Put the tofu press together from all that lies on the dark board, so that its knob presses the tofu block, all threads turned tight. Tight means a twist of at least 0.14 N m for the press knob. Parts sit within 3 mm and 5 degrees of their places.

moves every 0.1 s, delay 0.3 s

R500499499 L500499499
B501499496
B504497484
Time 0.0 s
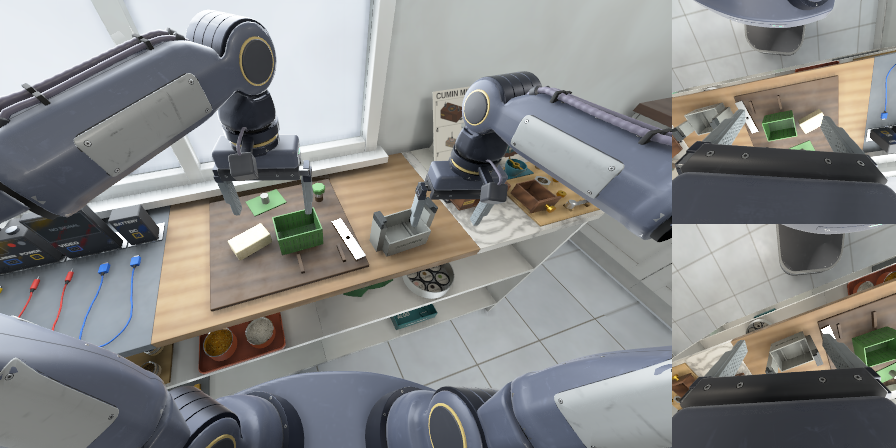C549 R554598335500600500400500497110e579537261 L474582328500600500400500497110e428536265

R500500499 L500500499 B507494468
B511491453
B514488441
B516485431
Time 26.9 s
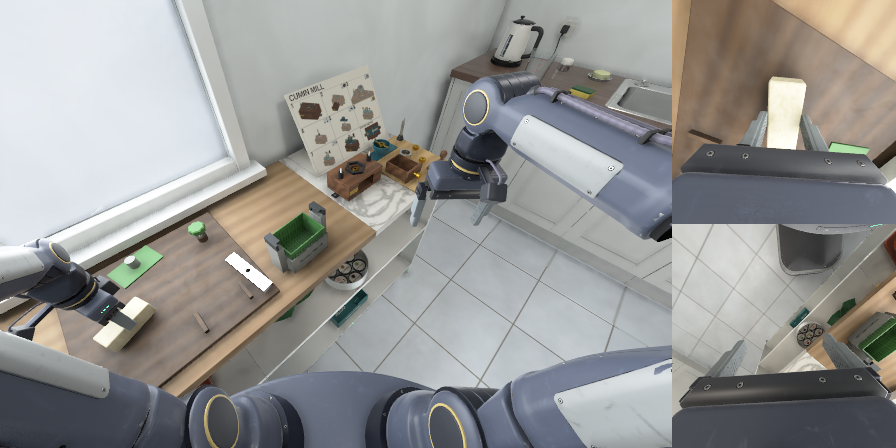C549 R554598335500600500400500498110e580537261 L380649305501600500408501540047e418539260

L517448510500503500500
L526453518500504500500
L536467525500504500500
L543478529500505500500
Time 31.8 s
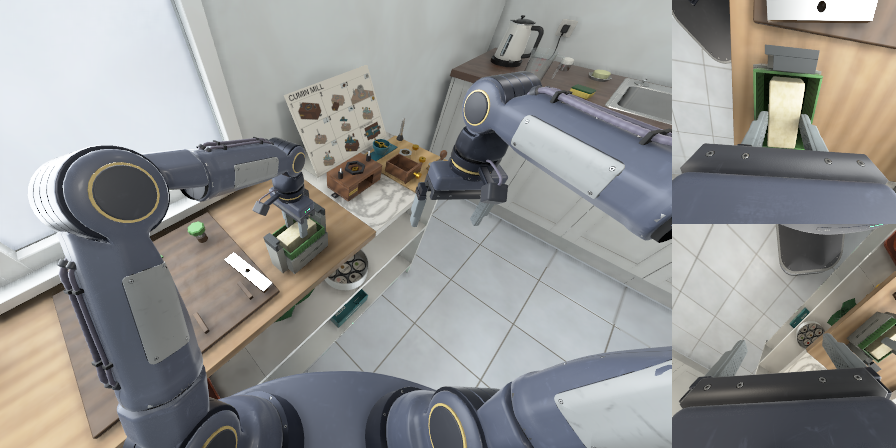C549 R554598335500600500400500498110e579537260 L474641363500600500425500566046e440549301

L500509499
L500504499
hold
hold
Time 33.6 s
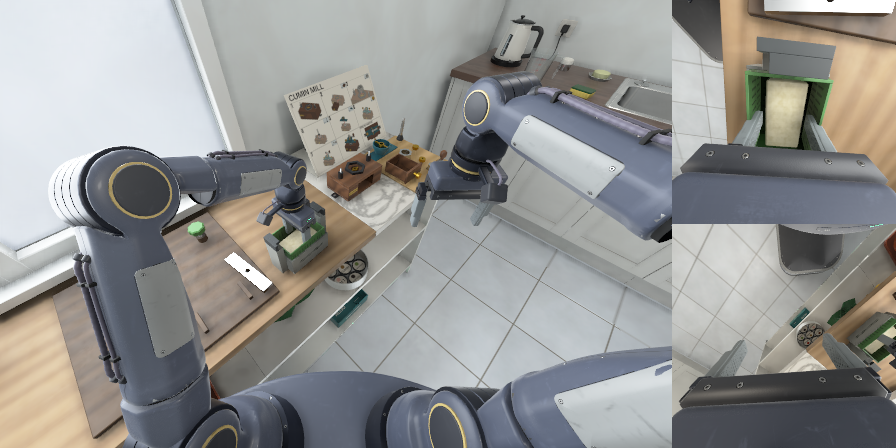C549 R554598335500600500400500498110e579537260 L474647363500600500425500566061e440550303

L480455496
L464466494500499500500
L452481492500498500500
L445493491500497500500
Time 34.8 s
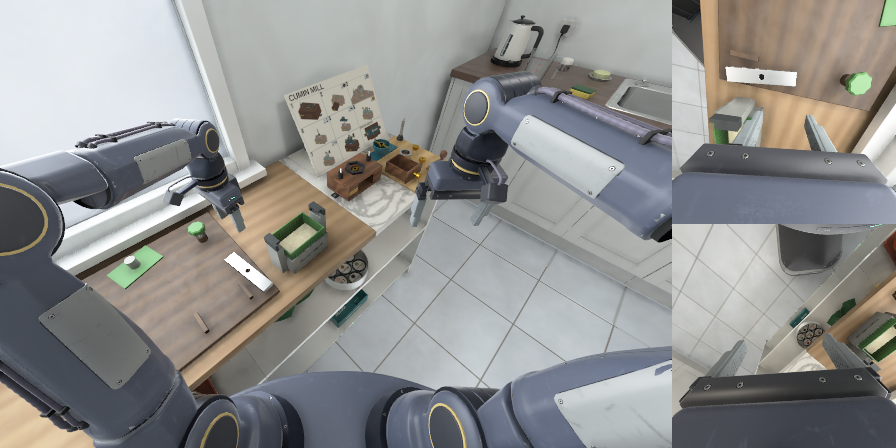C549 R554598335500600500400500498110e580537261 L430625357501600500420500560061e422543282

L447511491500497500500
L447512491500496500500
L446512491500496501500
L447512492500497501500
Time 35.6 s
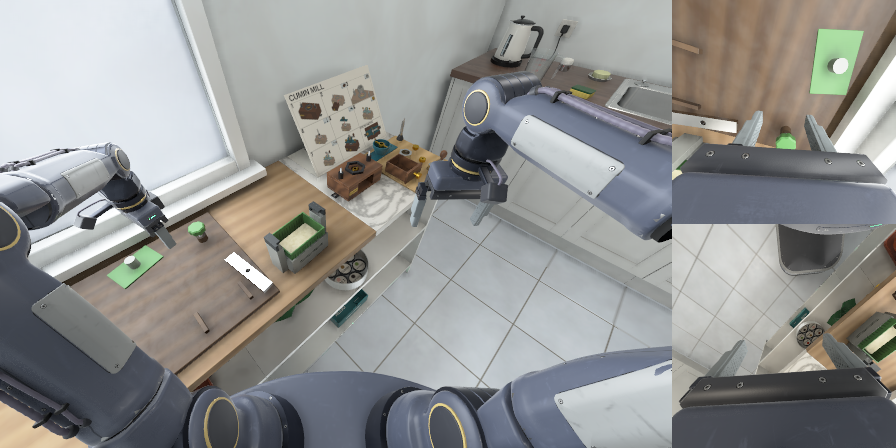C549 R554598335500600500400500498110e580537261 L385635350500600500415500552061e412548283

L467507494
L479505496
L488502498
L495500499
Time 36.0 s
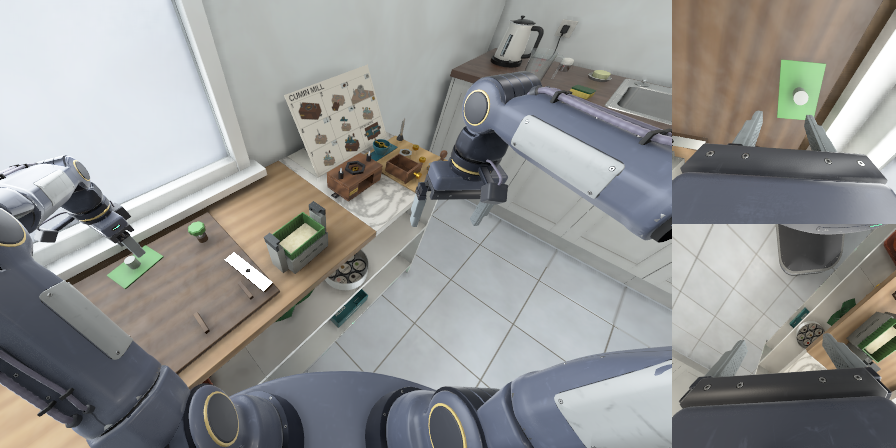C549 R554598335500600500400500498110e580537261 L366640347501600500412500548061e406554286

hold
hold
hold
hold
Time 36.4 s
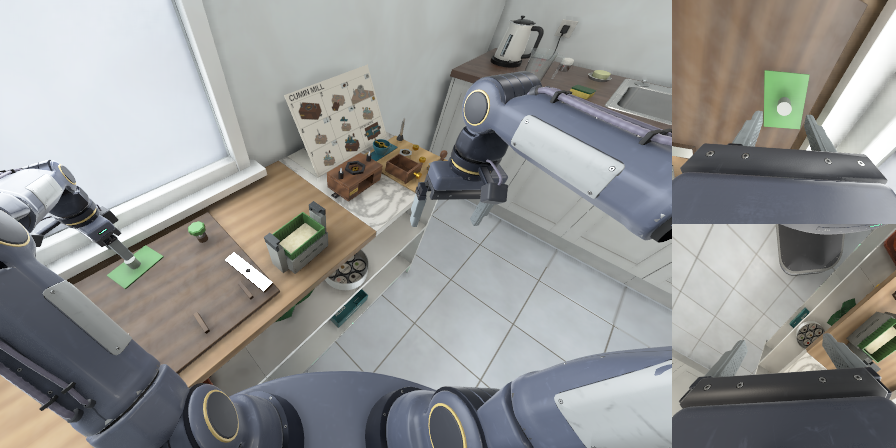C549 R554598335500600500400500498110e580537260 L361641346500600500413500548061e404555286

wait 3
L502499500
hold
L501499499
hold
L500500499500500500481
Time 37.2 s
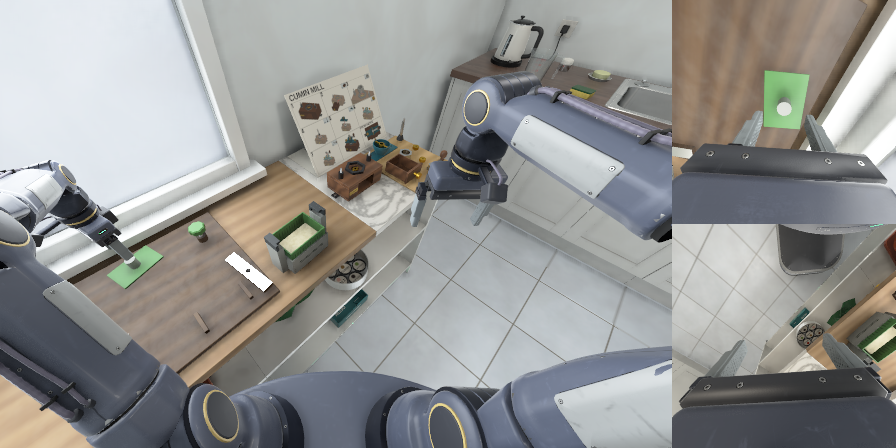C549 R554598335500600500400500498110e580537261 L362641347500600500412500548061e404555286

L501503499
L501509499
L501518499
L501526500
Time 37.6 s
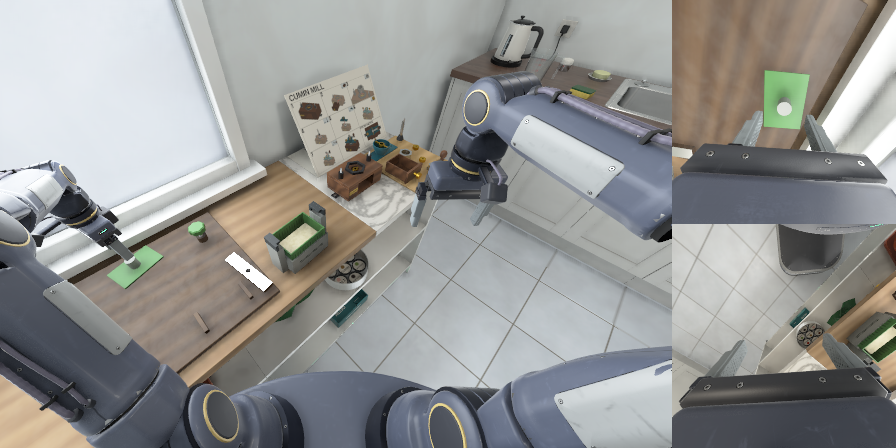C549 R554598335500600500400500498110e580537261 L361641346500600500412500548061e404555286

L501527500
L501523499
L501516499
L501511499
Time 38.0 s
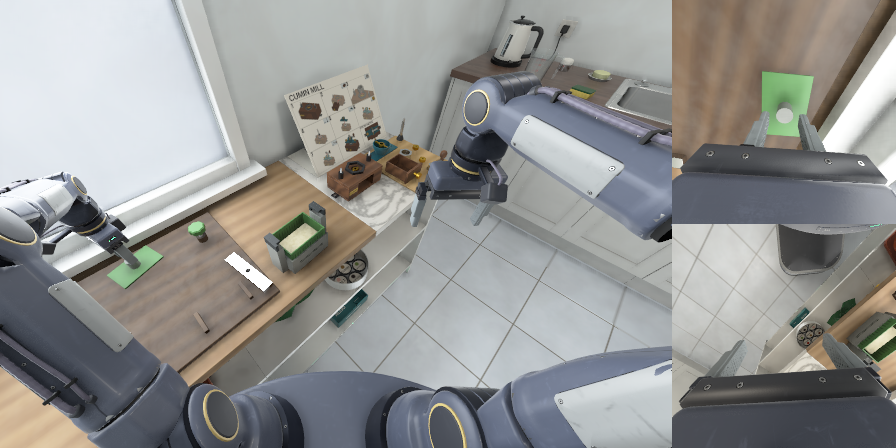C549 R554598335500600500400500498110e580537261 L362650347500600500412500548042e403557288

L500504499500500500500
hold
L500499499
L501499499500500500460
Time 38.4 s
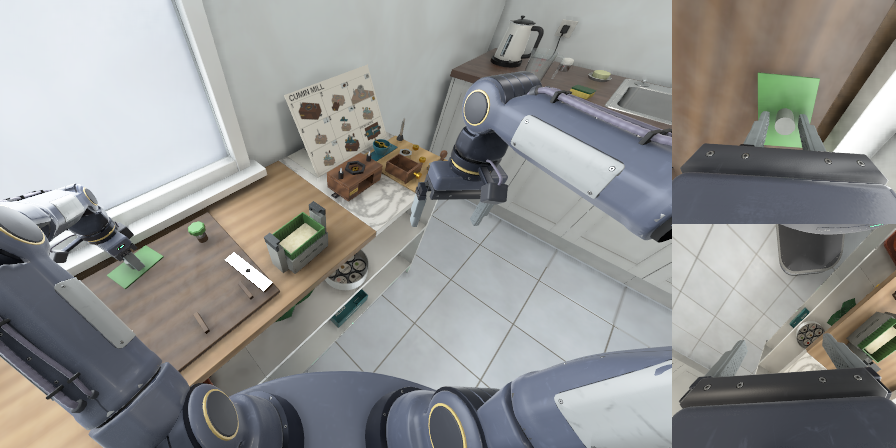C549 R554598335500600500400500498110e580537260 L362656347500600500412500548042e402560290

L501499499500500500460
L501499499500500500460
L500499500500500500465
hold
hold
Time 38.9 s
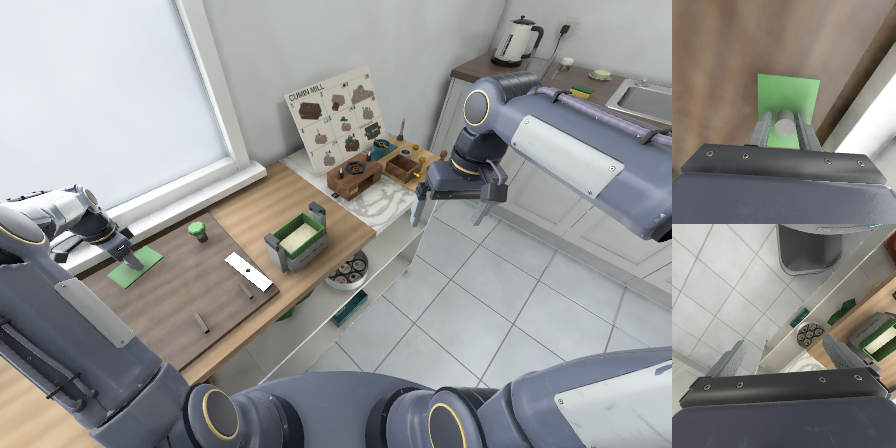C549 R554598335500600500400500498110e580537260 L362656346500600500412500548028e401560290

L501499499
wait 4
L501494499
L501486499
L500473499
L501462499
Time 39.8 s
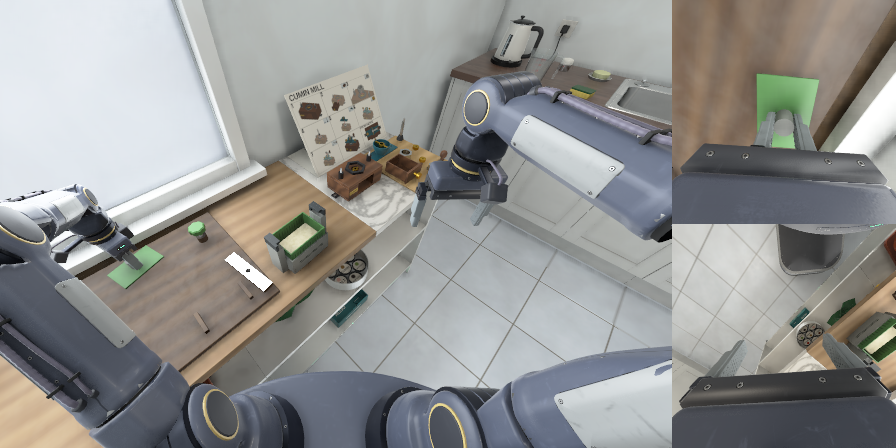C549 R554598335500600500400500498110e580537261 L362656347500600500412500548025e401560291

L506453500500501500500
L512448502500502500500
L523451504500502500500
L533459507500503500500
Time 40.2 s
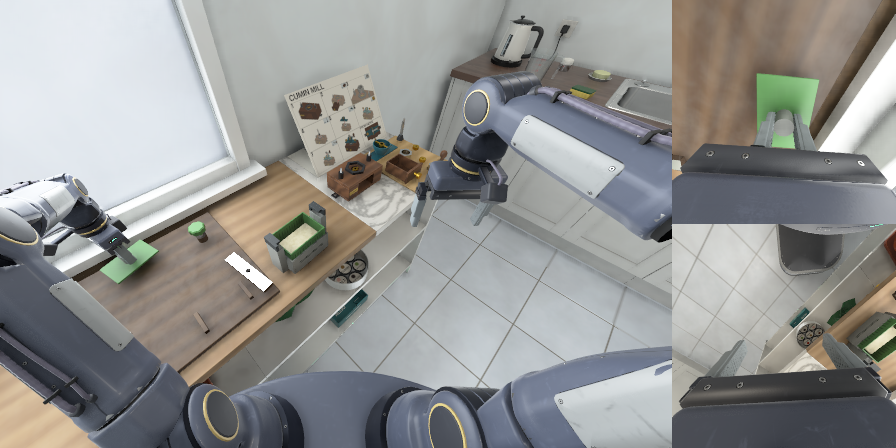C549 R554598335500600500400500498110e580537260 L362645346500600500412500548025e404555287

L543470509500503500500
L550480510500503500500
L553491511500503500500
L555496512500504500500
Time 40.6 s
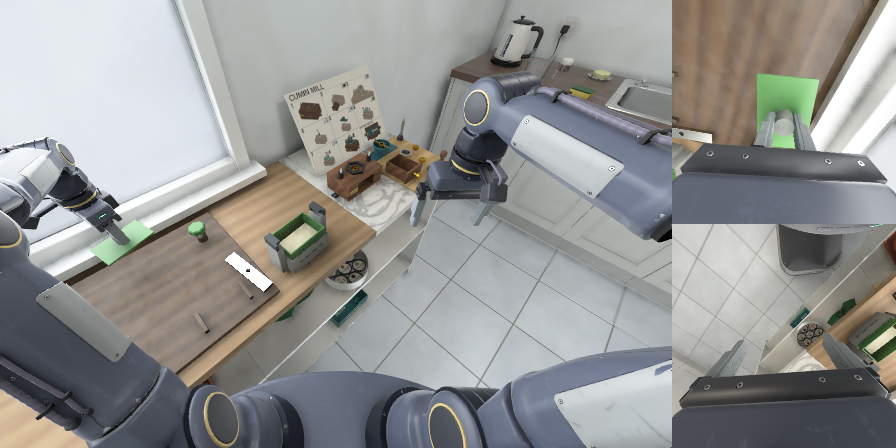C549 R554598335500600500400500498110e580537261 L372626349500600500414500552025e411548282

L554499511500504500500
L555499511500503499500
L555499511500503499500
L555499511500503500500
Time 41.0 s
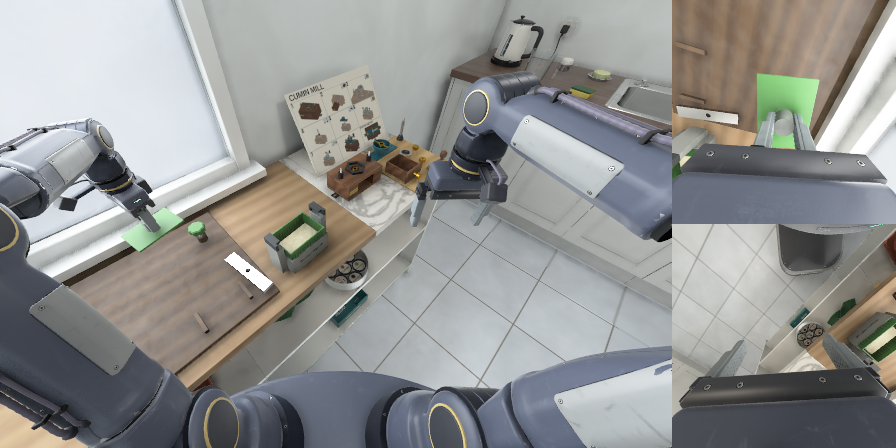C549 R554598335500600500400500498110e580537261 L394623354500600500417500556025e416545281

L555499511500503500500
L556499512500503500500
L554499511500504499500
L554499511500504499500
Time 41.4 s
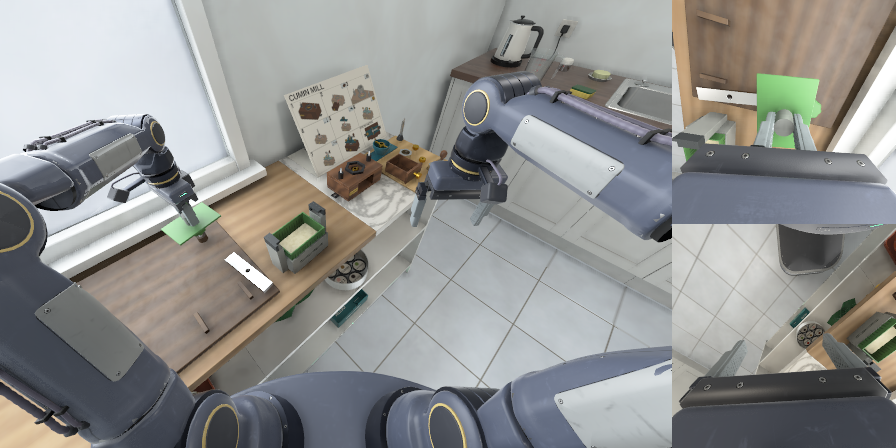C549 R554598335500600500400500498110e580537261 L413623358500600500419500559025e420544283

L553499511500503500500
L554500512500503500500
L554500512501503500500
L549500510501503499500
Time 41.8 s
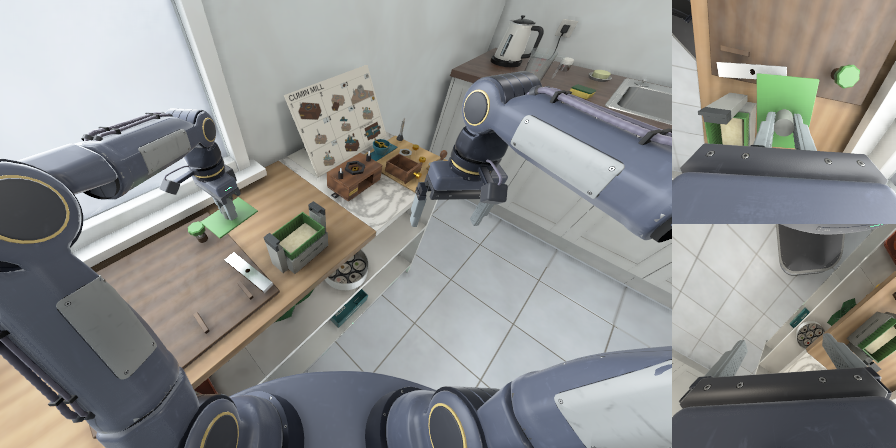C549 R554598335500600500400500498110e580537260 L435623364500600500422500563025e426545288

L539501507
L529504505500501500500
L517506503
L509506501
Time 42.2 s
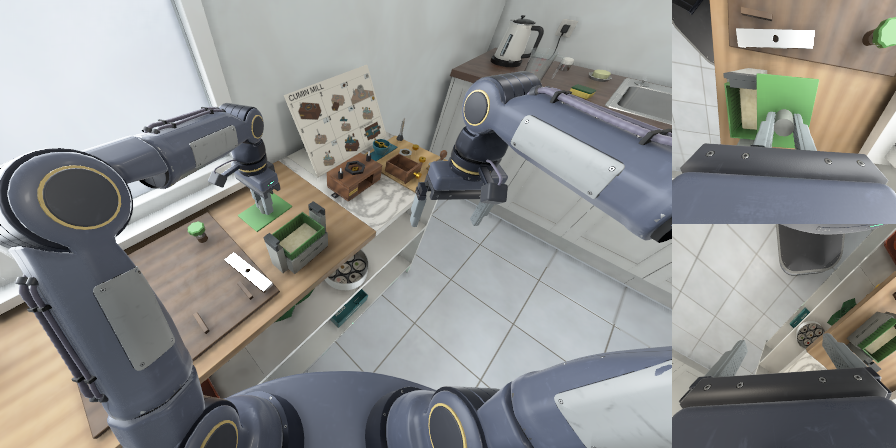C549 R554598335500600500400500498110e579537260 L459623369500600500425500566025e435547297

L503503500
hold
hold
hold
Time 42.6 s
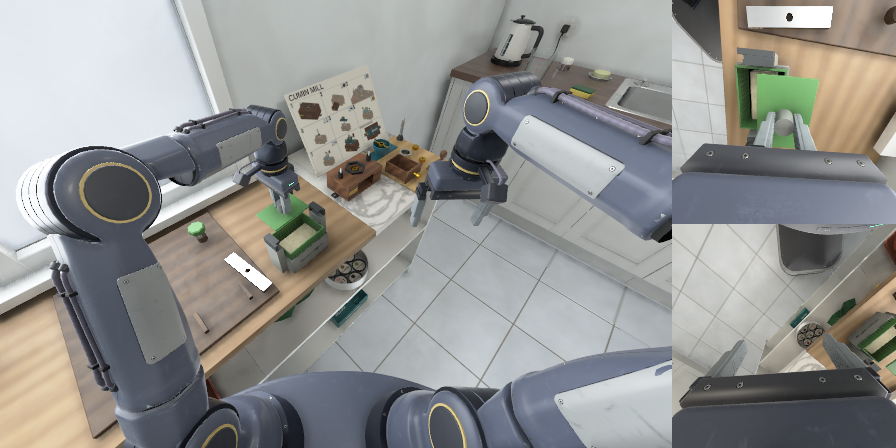C549 R554598335500600500400500498110e579537260 L466626370500600500425500567025e438548299

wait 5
L499499499
L498500499
hold
hold
hold
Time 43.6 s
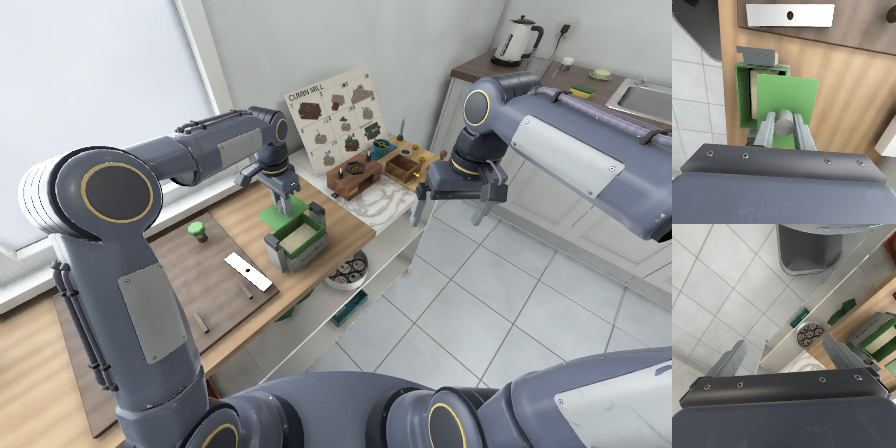C549 R554598335500600500400500498110e579537260 L466626371500600500425500567025e438548300

L504500495502500500500
L509501490504500501500
L516504484504500501500
L520509481504500501500
L516517485504500501500
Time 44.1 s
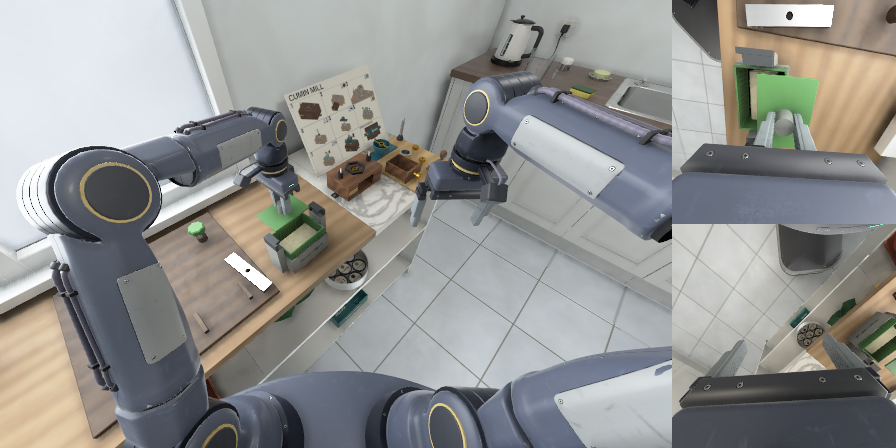C549 R554598335500600500400500498110e580537260 L467626369500600502425499566025e438547298

L508522491504500501500
L502520496503500500500
L501513498
L500505498
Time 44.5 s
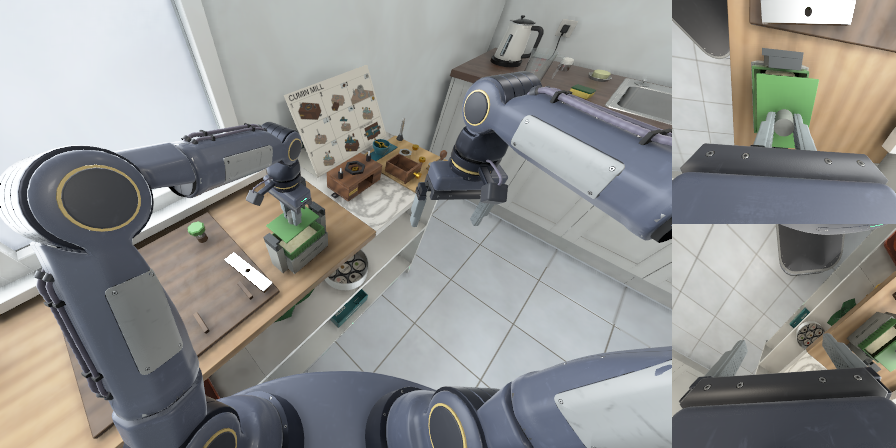C549 R554598335500600500400500498110e579537260 L473630364498600507425494566025e439545295

L500503496
L499502496498500500500
L499504498495500499500
L499506500493500499500
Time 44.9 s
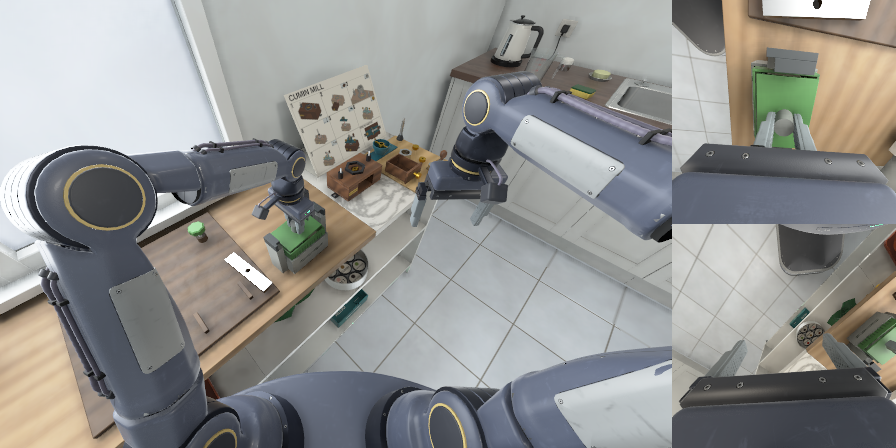C549 R554598335500600500400500498110e579537260 L474637363498600509425492566025e440545295

L499509500493500498500
L499512500496500499500
L500515500
L500512500
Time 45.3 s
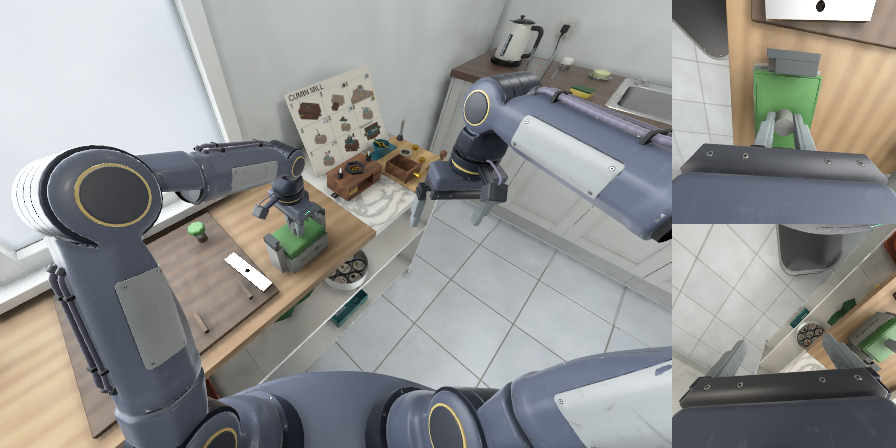C549 R554598335500600500400500498110e579537260 L474639363499600502425498567025e440548299

L500506499
hold
hold
hold
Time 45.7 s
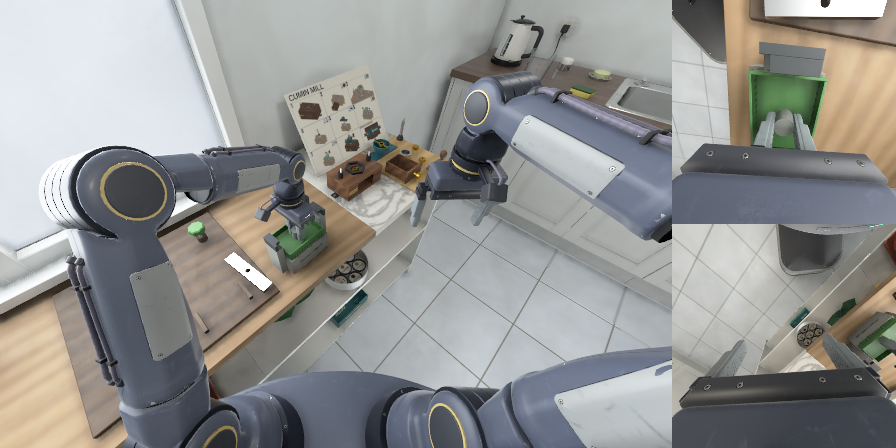C549 R554598335500600500400500498110e579537260 L474644363500600500425500567025e440550302

L500499499500500500515
hold
hold
hold
hold
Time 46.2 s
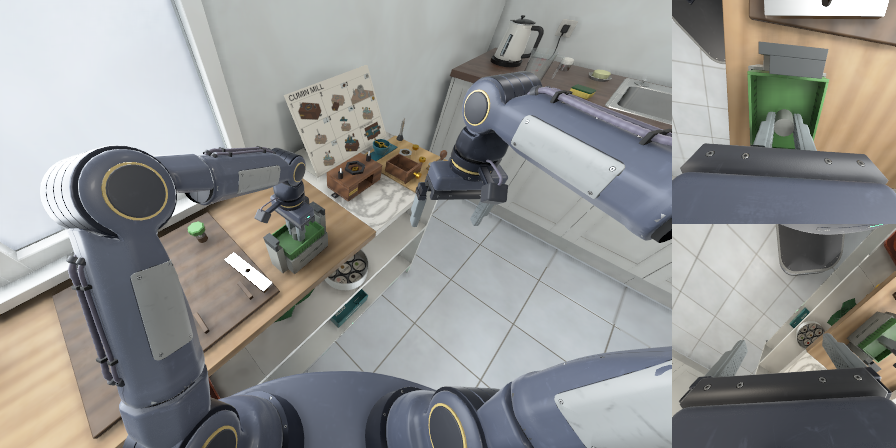C549 R554598335500600500400500498110e579537260 L474645363500600500425500567025e440550302

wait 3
L499494499
L499485499
L499471499
L498461498
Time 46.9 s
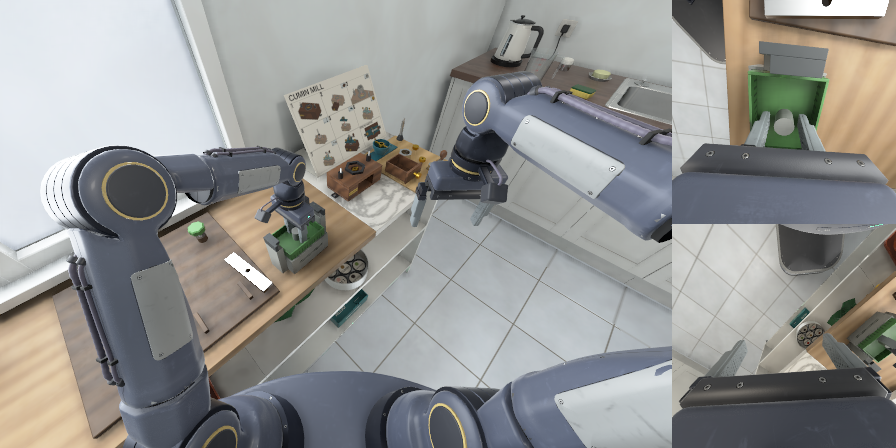C549 R554598335500600500400500498110e579537260 L474644363500600500425500567040e440549301

L493459495500498500500
L488463491500495500508
L486477489500489500500
L485489489500483500500
